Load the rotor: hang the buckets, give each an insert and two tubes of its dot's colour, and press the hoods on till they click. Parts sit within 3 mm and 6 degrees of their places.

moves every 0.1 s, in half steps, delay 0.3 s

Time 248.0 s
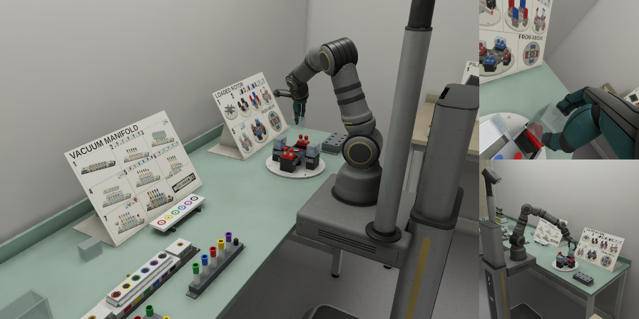C526 R556643623499600499544501590030t513518604i520560605m506560605e564562529

hold
Rt501509499i500496500
hold
hold
hold
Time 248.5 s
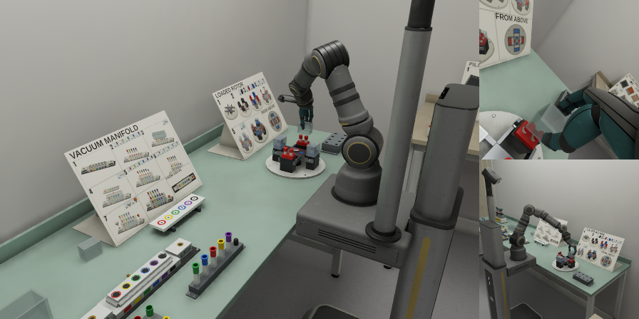C526 R561648624500600500552500585030t513518604i520560605m506560605e560565532

hold
R498500500
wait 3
R502500500499502506500
R502502500498502512500
R504508501499500516500
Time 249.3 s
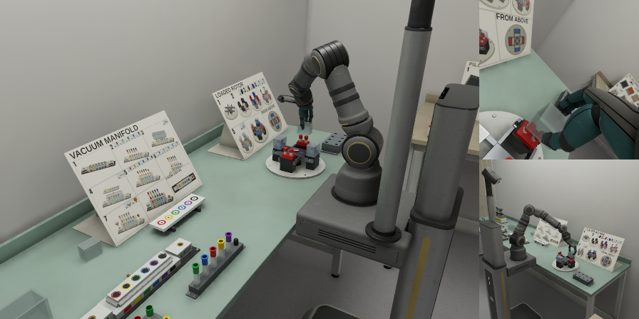C526 R561648624500600500552500585030t513518605i520560606m506561605e560565532

R504514501498500518500
R504522501499500514500
R502530500
R500534500
R500534500
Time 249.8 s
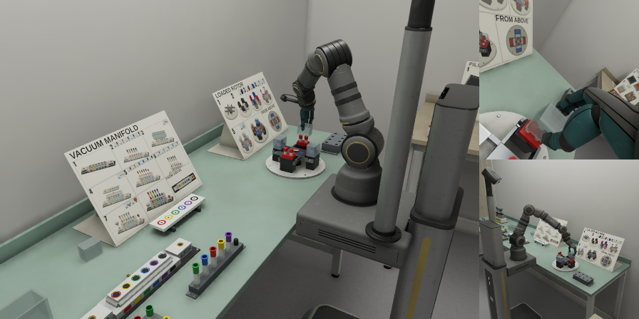C526 R561650624491600499552505585030t513518605i520560606m506561605e562564533

R500528502
R500520502
R498510502
R496504499
R494500499
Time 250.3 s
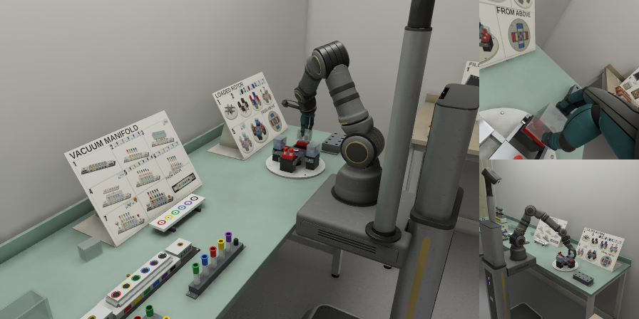C526 R561656624489599499552507585030t513518605i520560606m506561605e561565535

R494500499
R494500499501500496500
R494500499504500493500
R494502499504500491500
R494504499506500489500
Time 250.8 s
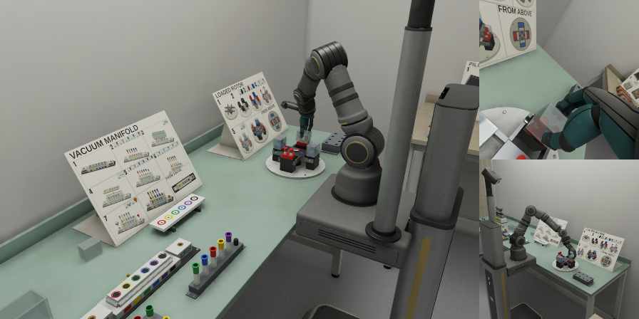C526 R561657624489599499552507585030t513518605i520560606m506561605e560566536

R496504499502500490500
R498506500500500492500t502509499i500495499m499496499
R500506502
hold
R500504500
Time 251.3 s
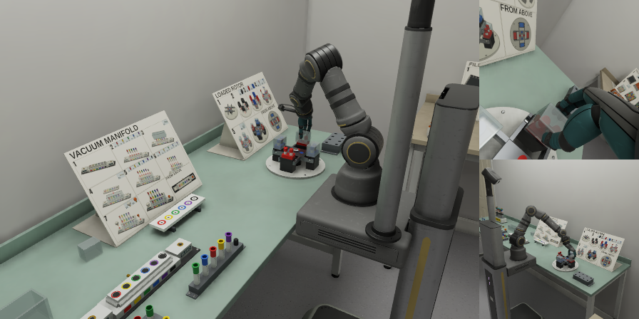C526 R560658624496600501553501585030t513518605i520560606m506561605e556567535

R500502500
hold
hold
hold
hold
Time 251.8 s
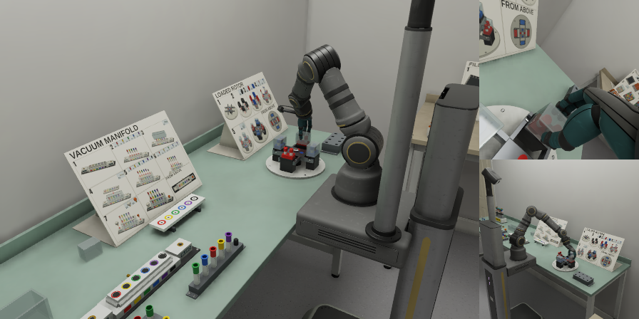C526 R560659624497600501553501585030t514518605i520560606m505560605e555568535

Rt500512497i499494498m500495498
R502502502t501521494i498490497m500490497
R502506502500498498500t502529490i498485496m500486496
R502510502t502529489
R502512502i499484496m499486495
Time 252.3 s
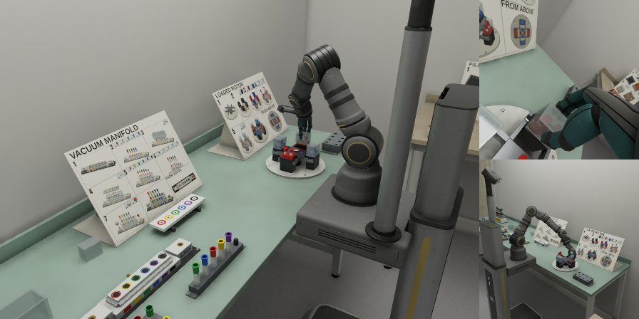C526 R560659624497600501553501585030t514518605i520560605m505560605e555568535

R500514502
R500514500
R500518500
R500520500500500500500
R500524500
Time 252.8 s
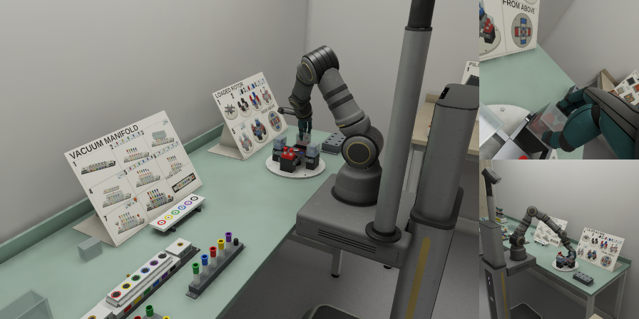C526 R560660624498600501552500586028t513519604i520560605m505560605e554569536

R500528500
R500532500
R500534500
hold
R499502504498500500500
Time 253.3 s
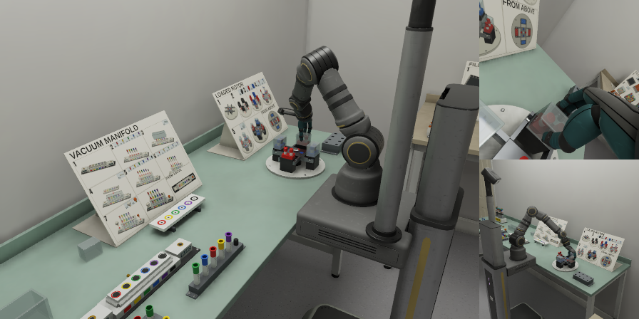C526 R560661625497600502552500586028t513519604i520559605m505559604e554569536

R500500502
hold
hold
hold
hold
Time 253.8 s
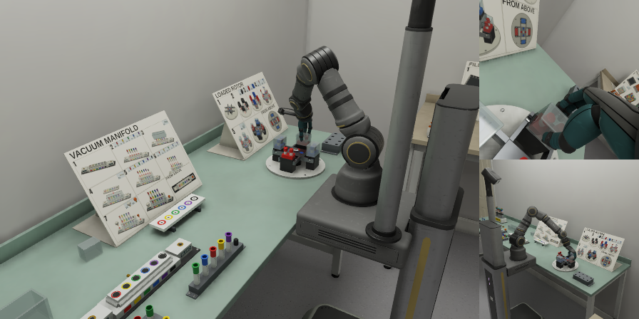C526 R561661625497600501552500586028t513518604i520559605m505559604e554569536

R500500502
hold
hold
hold
hold
hold
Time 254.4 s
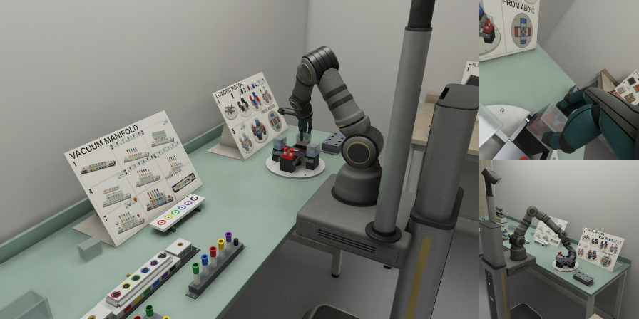C526 R561661625497600501552500586028t513518604i520559605m505559605e554569536

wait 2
Rt502527492i498487497
R500502500t501513498i499494499m500494499
R498504498t500499500i501500500m500501500
Ri500501500
Rt500499500i500502500m500502500
Rt500499500i500502500m500502500
R500502500t500497500i500504500m500504500
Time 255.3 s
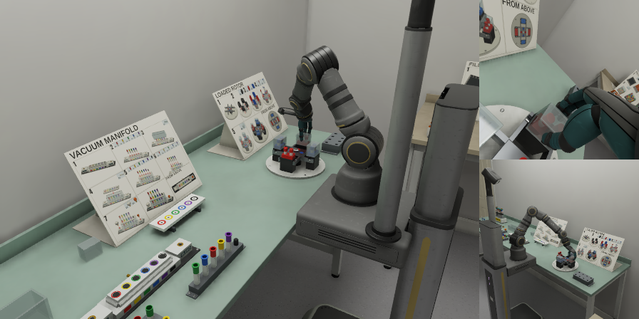C526 R561661625497600501552500586030t513517605i520560606m505560605e554569536

Rt500493500i500507500m500507500
Rt500495500m500505500
Ri500503500
hold
hold
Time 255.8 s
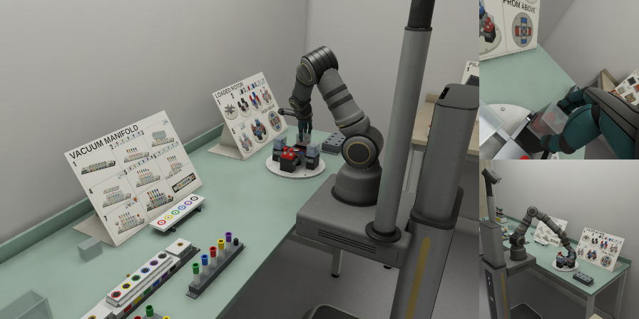C526 R560662624497600501552500586040t513513604i520565606m505565605e554569536

Rm500501500
R500488500
R500472500
R493448496500498500500
R482426488498496500500
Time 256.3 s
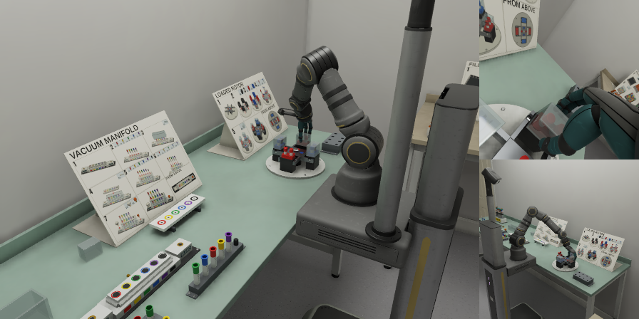C526 R560662624497600501552500586045t513510604i520568606m505568605e554569536

R455430473500488500500
R426450453500478498500
R394480430500468498500
R370500415498460498500
R356512406498456500500
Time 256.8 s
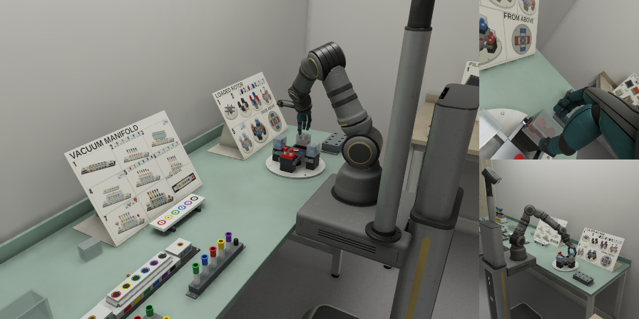C526 R558651623497600501550500587046t513510604i520568606m505568605e559565531

R350516403498454500500
R349518400498454500500
R350516403498454500500
R356516406498456500500
R363514411500458500500
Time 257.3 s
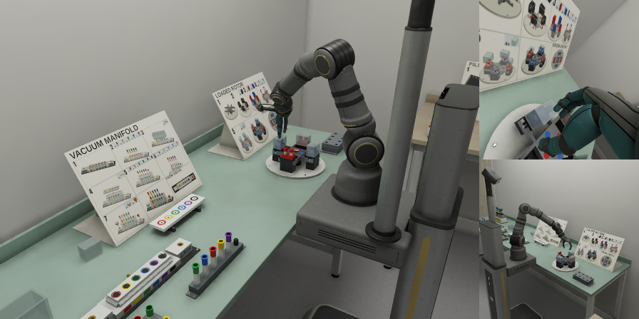C526 R533650606498600501525500597046t513510604i520568606m505568605e561562521

R388512427500466500500
R417508445500474500500
R453504468
hold
R493500496
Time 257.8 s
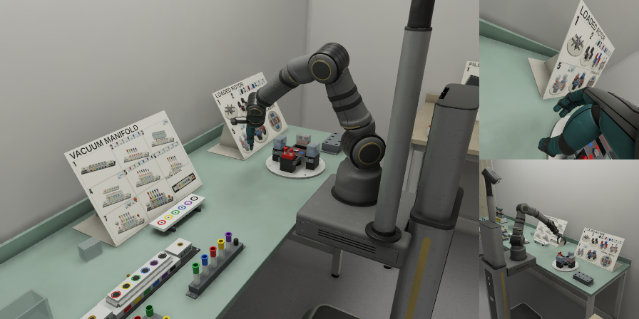C526 R504653588499600500495500600046t513510604i520568606m505568605e556564515

hold
hold
hold
hold
hold
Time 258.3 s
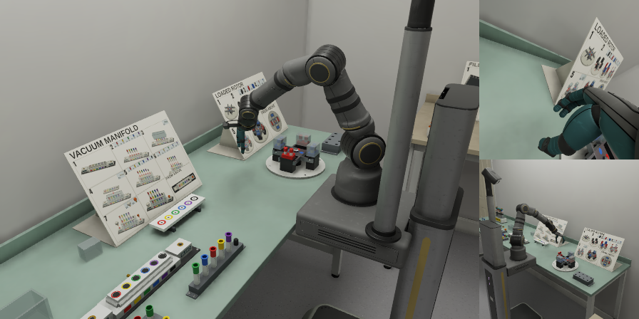C526 R498654583499600500489500599046t513510604i520568606m505568605e554565514

R502500502
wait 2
B500501500
B500507500
B500518500
B500531500
B500542500
B500552500
B500559500
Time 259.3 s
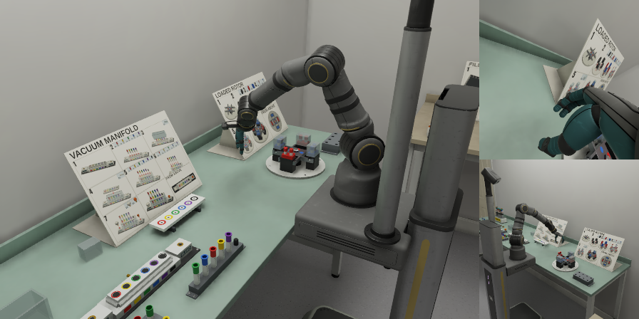C526 R496654580499600499489500599046t513510604i520568606m505568605e552564512

B500565500
B501569500
B501571500
R500500500 B500570500
B500567499
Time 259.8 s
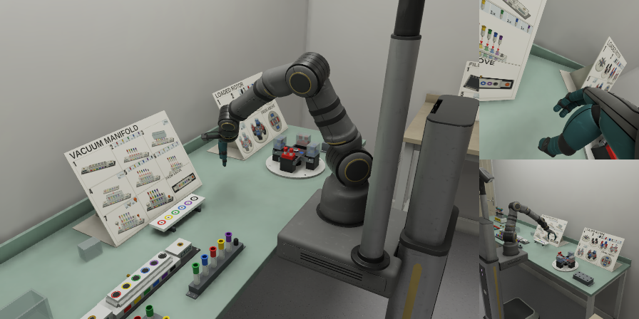C526 R481654555499600500489500599046t513510604i520568606m505568605e538564489

B500562499
B500555500
B500547500
B500537500
B500526500
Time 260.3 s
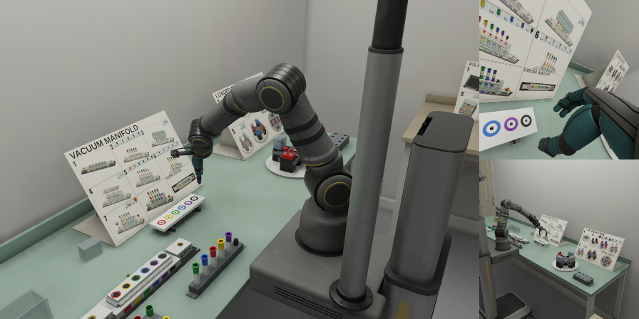C526 R462654526499600500489500599046t513510604i520568606m505568605e520564460

B500513500
hold
hold
hold
hold
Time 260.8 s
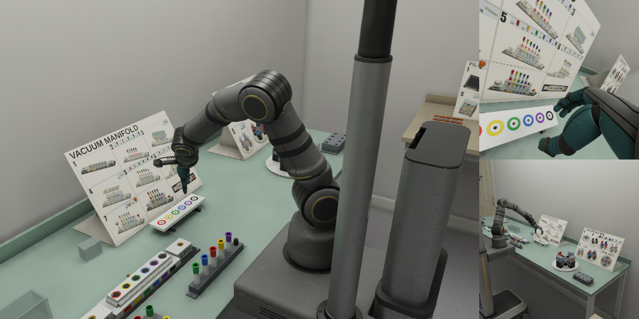C526 R455654514499600500489500599046t513510604i520568606m505568605e511564445

hold
hold
R496484489500496500500
R491466474500492500500
R476438446500482500500
R460424423500474500500
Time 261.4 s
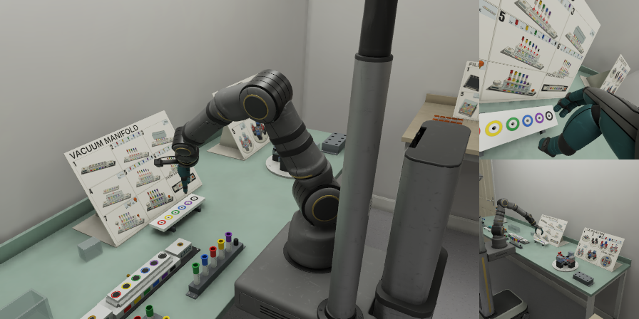C526 R455654514499600500489500599046t513510604i520568606m505568605e511564445

R440432404500464500500
R421452396500460500500
R398476398500458498500
R377490402500458498500
R357498408500456498500
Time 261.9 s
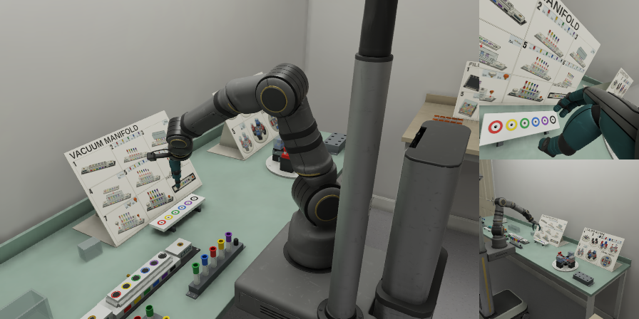C526 R451644505499600500479500598046t513510604i520568606m505568605e520561444

R342504415498456500500
R325518426498458502500
R321538438500460502500
R338568451500466502500
R370592466500474502500
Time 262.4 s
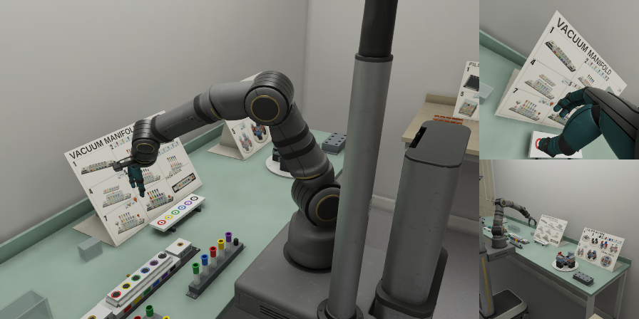C526 R425640483500600500449500586046t513510604i520568606m505568605e510565440

R418606482500484502500
R458606494
R485586501
R497562504
R500534502
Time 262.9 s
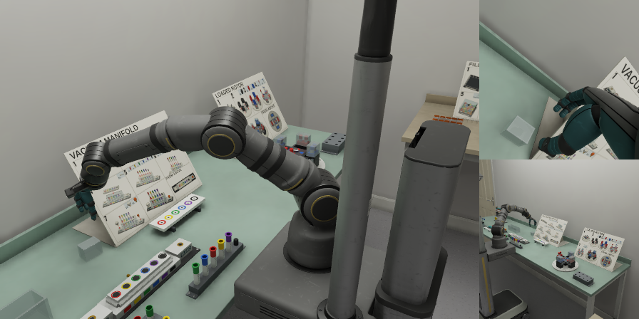C526 R395653473501600500431500572046t513510604i520568606m505568605e489584441

hold
hold
hold
hold
R502504500498492500500
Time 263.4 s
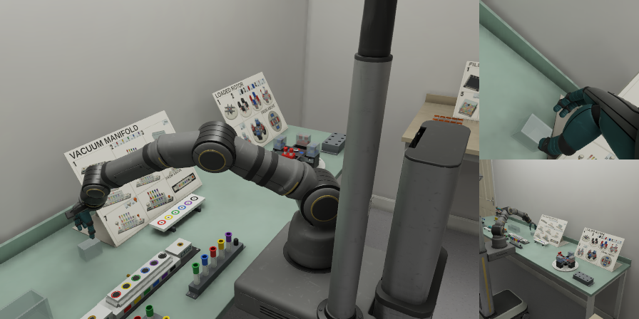C526 R393666473500600500430500571046t513510604i520568606m505568605e485590441

R502510498498486500500
R503524496498482500500
R501536496500484502500
R500546498
R502550500500494500500
R502540500
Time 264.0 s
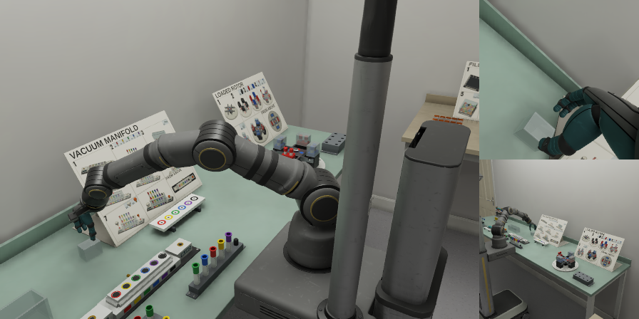C526 R393667472500600500426500567046t513510604i520568606m505568605e485590442

R502530500
hold
hold
R500502502
hold
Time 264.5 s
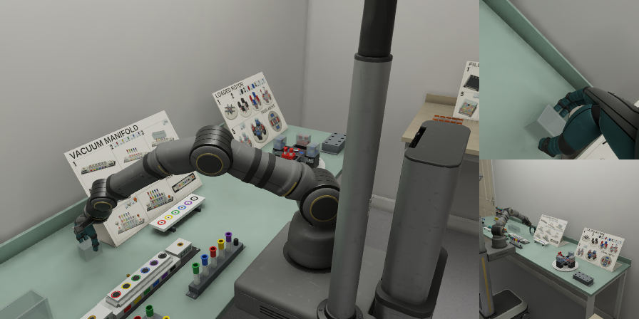C526 R393676472500600500423500564046t513510604i520568606m505568605e483593442

hold
hold
Rt500506500i500494500m500495500
Rt500512500i500489500m500489500
Rt500512500i500488500m500488500
Rt500511500i500494500m500490500
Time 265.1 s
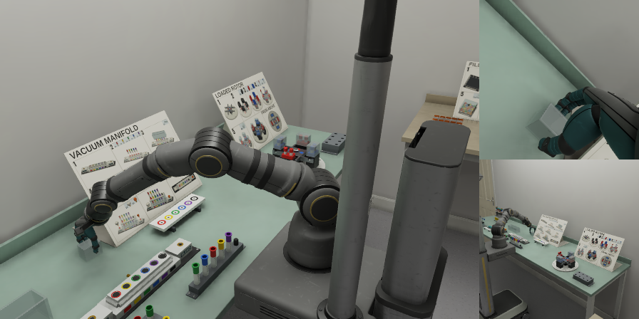C526 R393677472500600500423500564046t513510604i520568606m505568605e483594442

Rt500502499i499498499m500501499
Rt500507498i499497499m500500499
Rt501509498i499495499m500498499
Rm500497499
R502490502i500494499m500495499
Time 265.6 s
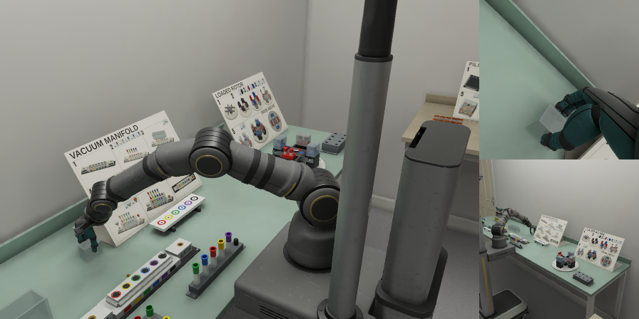C526 R393677472500600500423500564030t513517605i521559606m505559606e483594442

R502476502m500496499
R502448502t501509498
R502416500
R506386501
R512366502500502500500
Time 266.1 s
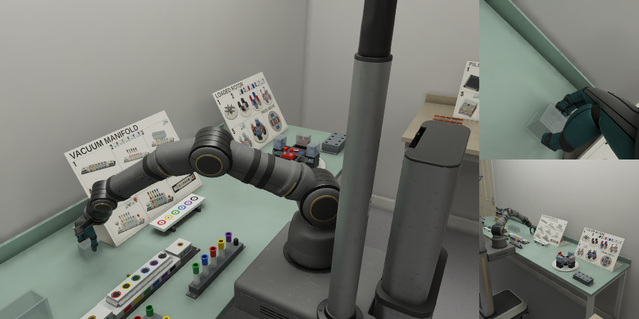C526 R393676472500600500423500564030t513517605i521559606m505560605e483593442

R533358509500506500500
R564356515500512500500
R606356523500520500500
R640356532500528500500
R665356543498532500500
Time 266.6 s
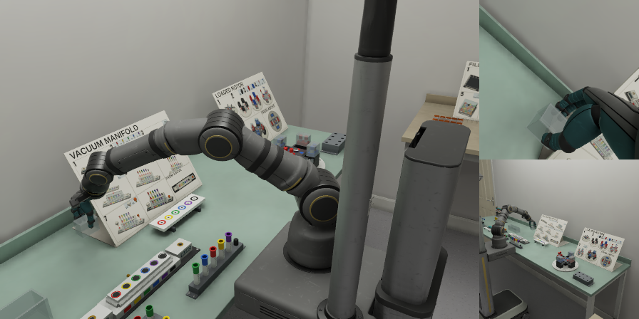C526 R394654472500600500423500564030t513517604i521559606m505560605e490583443

R675356551498536498500
R676362558498536498500
R673370563498536498500
R666394568500536498500
R663424573500536498500
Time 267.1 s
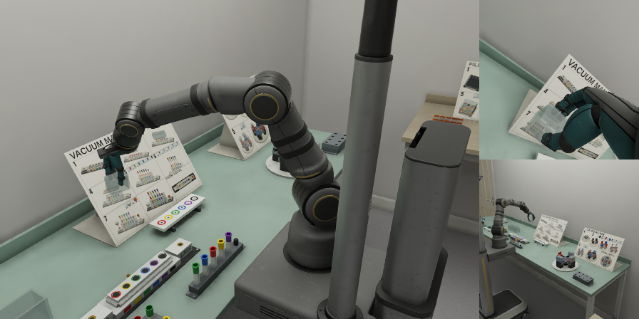C526 R421625478499600500436499577030t513517604i521559606m505560605e515562443

R656456578500538498500
R653478582500538498500
R648492587500538498500
R643498592500536498500
R639502599498536498500
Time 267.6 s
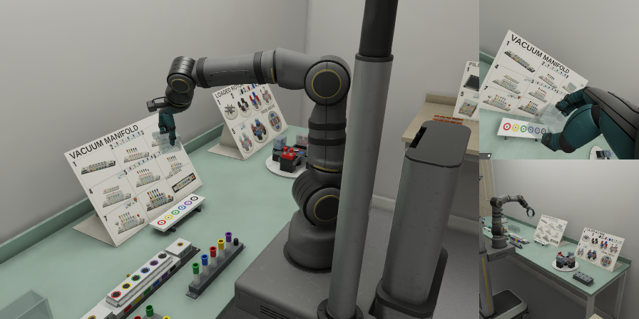C526 R454605492498600500457500590030t513517604i521559606m505560605e544557448

R634502604498536498500e552514496
R629502607500536498500e538510495
R625502611500536498500e521506498
R620502616500536498500e500500498
R616502621500536498500e481494502
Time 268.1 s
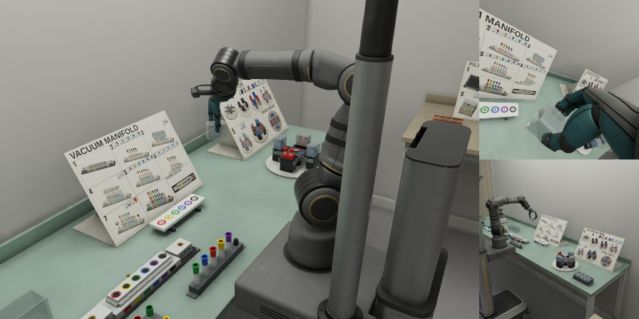C526 R483604510499600499481501598030t513517604i521559606m505560605e561560449

R611512628500536498500e457488510
R606528633500536498500e429484518
R595546627500534498500
R578556611502528498500
R564556598504524499500e322500522
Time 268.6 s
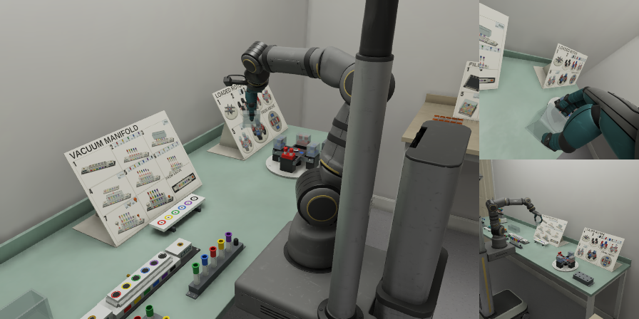C526 R508605534499600499506501600030t513517604i521559606m505560605e561560449

R556556595506522499500t502509499
R562570610504526499500
R568592630502528498500
R575612647502532500500
R575624656502532500500
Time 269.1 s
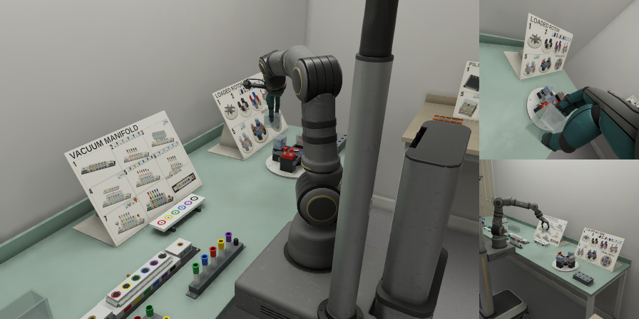C526 R524615556499600499526502597030t513517604i521559606m505560605e533558453

R565626642500530502500
R552622618500524502500
R533600580502516502500
R515572546502510500500
R504542521
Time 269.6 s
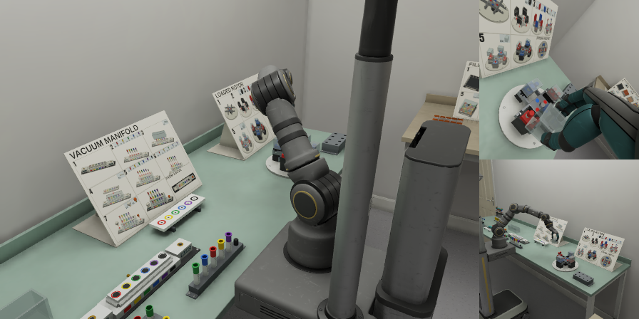C526 R539635584500600499546500589030t514517605i521559606m505560605e517576483

hold
R500508502
hold
hold
hold
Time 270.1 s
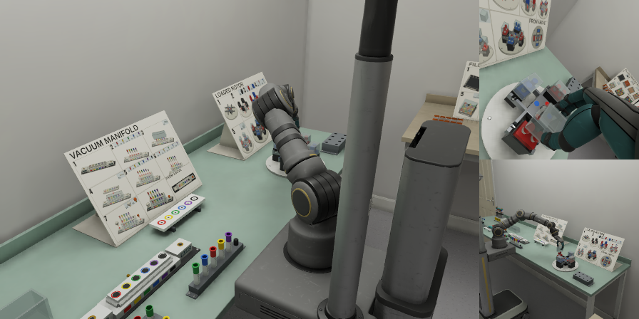C526 R543649594500600499553501585030t514517605i521559606m505560605e518588495

hold
hold
R498498500t500509499
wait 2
R500500498498498508500
R502504498495498513500
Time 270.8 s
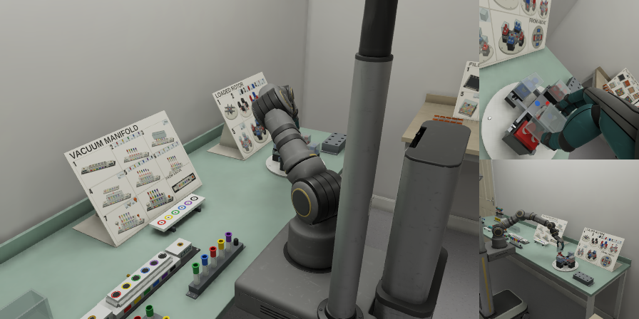C526 R543649594500600500553501585030t514517605i521559606m505560605e518588495

R504512499495498517500
R502520500495498517500
R502532500
R500538500
R500534500
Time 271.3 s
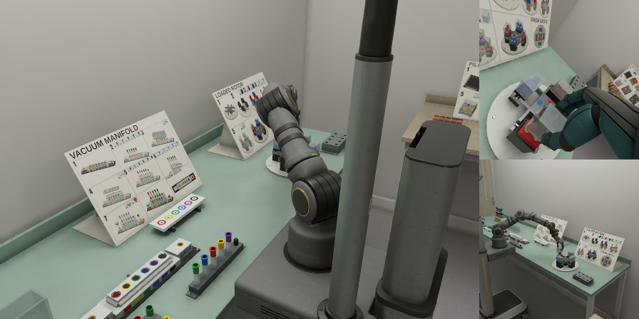C526 R543650594493600497552506585030t513517605i521559606m505560605e520587495

R498526500
R498514500
R496508499
R494502499
R494500499
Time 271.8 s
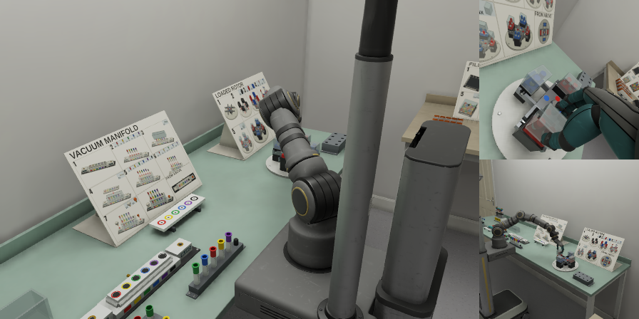C526 R543657594489599496551509586030t513517605i521559606m505560605e522589497

R494498499500500498500
R495498497503500495500
R495500497506500491500
R495502497506500489500
R494504499504500489500
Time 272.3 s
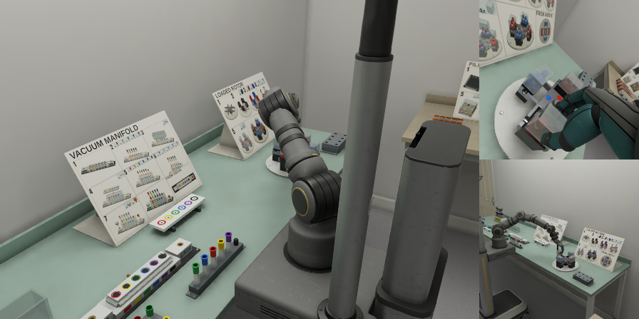C526 R542657594490599496551508586030t513517605i521559606m505560605e522589497

R496506499502500490500
R498506500
R500506500501500496500
hold
hold
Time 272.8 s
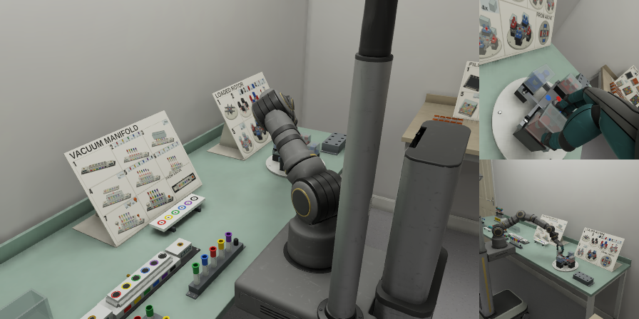C526 R542658593497600499551502586030t513517605i521559606m505560605e518589496

hold
hold
R500502500t501516496i498490498m500493498
R502506502498502500500t502526492i498486496m500489496
R502510502t503529489i498484495m500487495
R502510502t503530489i498482495m499485495
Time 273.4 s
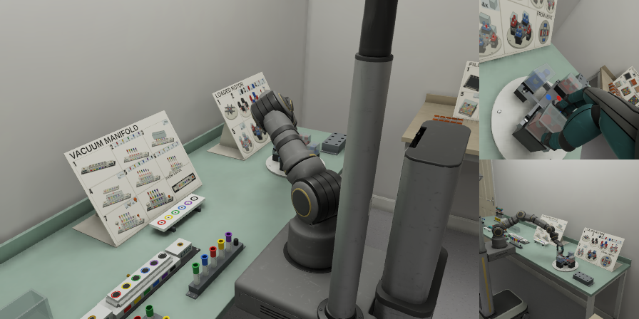C526 R542659593498600500551501586030t513517605i521559606m505560605e517590496

R500512500
R498512500
R498516500
R498520500
R498524500
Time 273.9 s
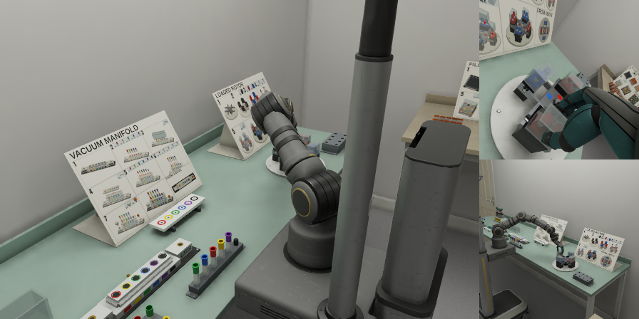C526 R542660594498600499552502585028t513518605i521559606m505559605e517591496

R498528500
R498532500
R498536498
R498536498
hold
